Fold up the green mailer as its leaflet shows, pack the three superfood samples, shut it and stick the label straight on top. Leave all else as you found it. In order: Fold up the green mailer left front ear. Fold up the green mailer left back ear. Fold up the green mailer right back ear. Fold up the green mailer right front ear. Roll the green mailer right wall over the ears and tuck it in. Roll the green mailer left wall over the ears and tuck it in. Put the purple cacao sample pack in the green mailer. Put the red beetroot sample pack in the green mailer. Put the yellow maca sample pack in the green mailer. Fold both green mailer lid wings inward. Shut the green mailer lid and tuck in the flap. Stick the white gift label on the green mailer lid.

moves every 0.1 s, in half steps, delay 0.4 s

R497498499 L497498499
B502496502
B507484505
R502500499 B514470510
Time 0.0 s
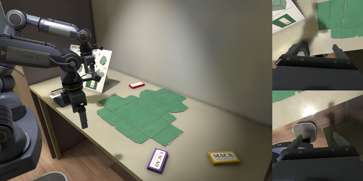C528 R445604391500600500553500415110e386517348 L431604496500600500553500415110e356524488

B520459514
L505500496 B522454516
B521455515
B518462513
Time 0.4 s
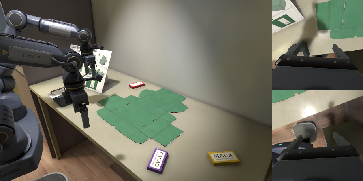C528 R449604390500600500554500416110e389517347 L434604495500600500553500416110e358524486

B513473509
B506487505
hold
B499502499
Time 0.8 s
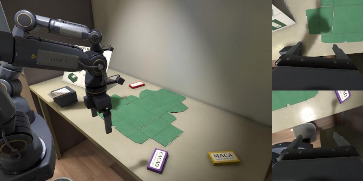C528 R469605383500600500558500418110e410517338 L449604487500600500557500418110e373524476

B497507496
B496509496
hold
hold
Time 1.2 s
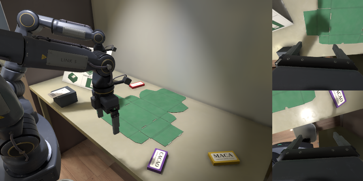C528 R473604382500600500559500419110e417517335 L452604486500600500558500419110e378524472

hold
hold
hold
hold
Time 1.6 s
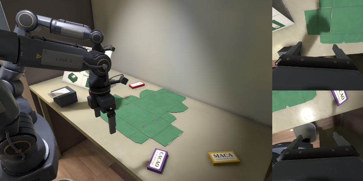C528 R471604383500600500558500418110e415517336 L450604486500600500558500418110e376524473

hold
hold
hold
hold
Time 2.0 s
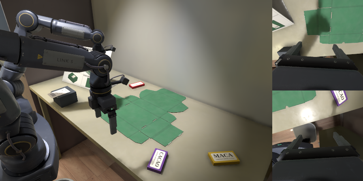C528 R471604382500600500558500418110e415517336 L451604486500600500558500418110e376524473

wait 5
B499501500
B498503499
B498505498
B498505498
L498500501 B500499500
R497508499e503508501 L497508499e502510499
R503526496e501524502 L501524497e500526500
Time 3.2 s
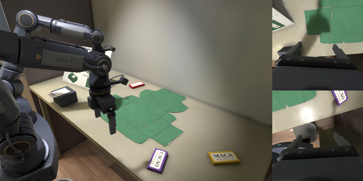C528 R470604382500600500558500418110e414517336 L450604486500600500558500418110e376524474

R497538499e501538502 L497538499e503540501
R495544503e503542501 L496544502e503542501
R498546501e505542502 L497548499e503542501
R499542498e503540501 L497542499e503542501
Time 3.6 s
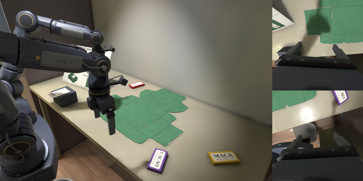C528 R470606382500600500558500418110e414518336 L450606486500600500557500418110e376525474

R497530499e497540499 L497528499e500540500
Re496526497 L497510499e497524499
hold
hold
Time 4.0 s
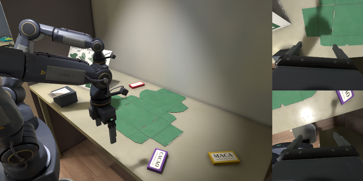C528 R470617382500600500558500418110e414529337 L450617486500600500557500418110e376536474

hold
hold
R521510512500496500460 L514510515500496500460
R548520526500494500460 L531522532500494500460
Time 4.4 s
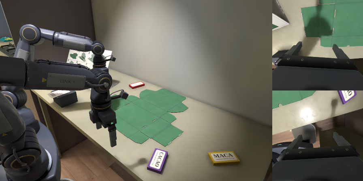C528 R470619382500600500558500418110e413532336 L450618486500600500557500418110e375539474

R570530540500494500460 L547534544500492500460
R582534547500492500500 L555536551500492500500
R588536551499492498460 L558538557500492500500
R588536549501492497460 L555538556501492497460
R589536548501492497460 L558540557501492497460
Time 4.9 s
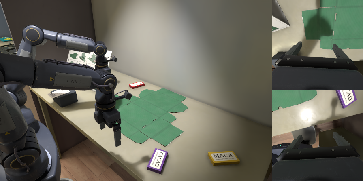C528 R475621385499600500560500420110e419532340 L453621490500600500559500419110e380541475

R587538547501492497460 L556542553502492499460
R582548547502494499460 L550552549502492499460
R570556540500494500460 L539560539500494500463
R540558523499496498470 L522556523
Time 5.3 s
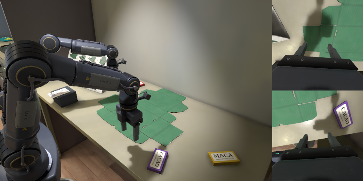C528 R497630397499600500565500424066e443538357 L468631503500600500565500424059e397557480

R511550508 L505546506
R497536499 L497530499501500497500
R495522498 L495520498
R481512502502502499500 L488510494502502499500
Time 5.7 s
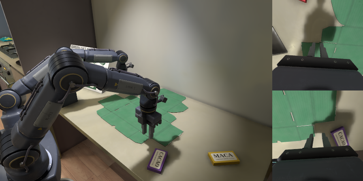C528 R514642407499600499569500427028e457548367 L478643513499600499569500427001e407573484

R463502502500504500500 L478502491502504499500
R438498496500506500500 L462498489500506500500
R420498490500508500500 L450498493498508501500
R411498485500510500500 L446498493500510500500
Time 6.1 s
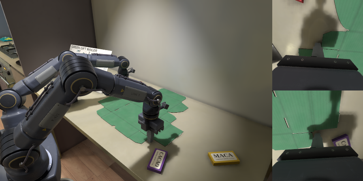C528 R514649407500600500569500427000e459550368 L478649513500600500569500427000e407574484

R412498487500510500500 L447498492499510498500
R412498487500510500500 L449498491500510500500
R416498487500508500500 L452498492500510500500
R434498492500508500500 L461498492498506501500
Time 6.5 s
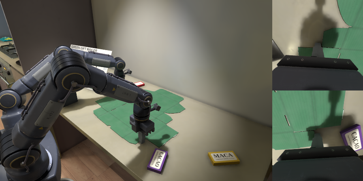C528 R502650406500600500565500424000e453545366 L471650511500600500565500424000e402566485

R454498496 L471498496498504501500
R475498499501502502500 L485500496
hold
hold
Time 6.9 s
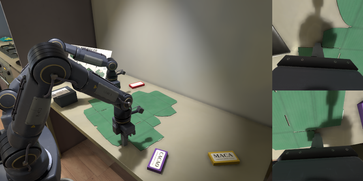C528 R483650403500600500560499420000e443538361 L460650510500600501559500419000e393557485

hold
R501478506 L496474495
R501462517 L488454488
R502466546 L459458466
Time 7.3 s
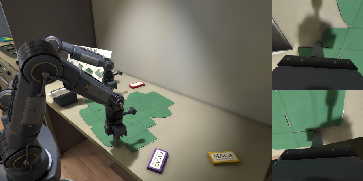C528 R477650402500600500558500418000e440536359 L456650510500600500558500418000e391555486

R503480576 L434478445
R503490598e529516548 L425492427
R506498588 L417498442
R506498586502498499500 L416498440
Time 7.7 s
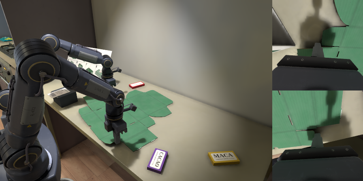C528 R477644404500600498557498418000e438536360 L451643509500600502558502419000e385549484

R503500585 L415498443500498500500
R503502585 L415500443
R504506578 L421504447
R503518552 L444516462
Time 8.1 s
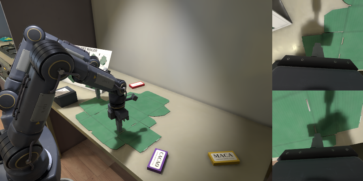C528 R478643423500600499558500418000e443538368 L437642495500600500558500418000e375541480

R501528526 L469528477
R502526508 L489528490498498501500
R500522500 L497524495
R498516496 L501518497
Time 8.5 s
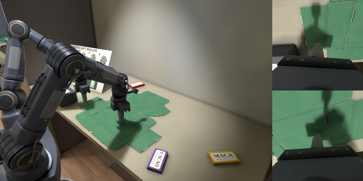C528 R479645440500600499558500419000e447543381 L419643484500600501558500419000e361534475

R498518496 L503512496
L501510497
hold
hold
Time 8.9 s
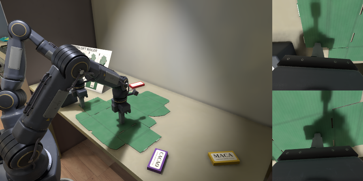C528 R479649442500600500558500419000e449546385 L417649482500600500559500419000e362535475

L498498496500504500500
L493486490
L485486469500504500500
L481494451
L491508462
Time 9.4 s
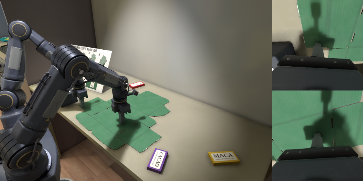C528 R479649442500600500558500419000e449546386 L417649482500600500559500419000e363535475

L503516483
L513512509
L522504527
L528502540
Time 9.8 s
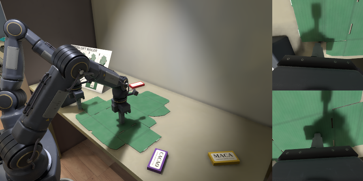C528 R479649442500600500558500419000e449546385 L414648474500600501557500417000e360533473

L530500545
L526500541
L518500529
L499500503
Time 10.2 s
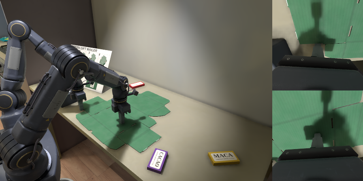C528 R480649443501600500558500419000e449546385 L418650478500600500557500418000e364535475

L482498482
L481498478
hold
L499498498
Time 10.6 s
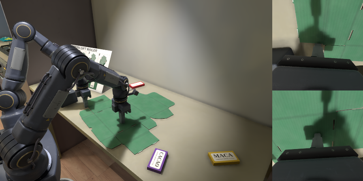C528 R480649443500600500558500419000e449546386 L422650484500600500557500418000e366536477

hold
hold
hold
L499498498
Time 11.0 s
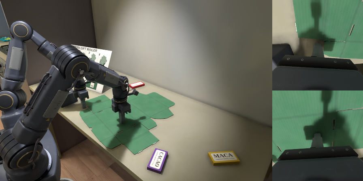C528 R480649443501600501558500419000e449546385 L419650481500600500557500418000e364535475

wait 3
L498502486500496500500
L498504472500492500500
L503502474
L507502481
L506496488
L505490491
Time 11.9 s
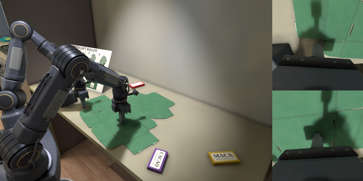C528 R480649443501600501558500419000e449546385 L419650480500600500558500418000e364535475

L506478493
L509470491
L511462486
L516458482
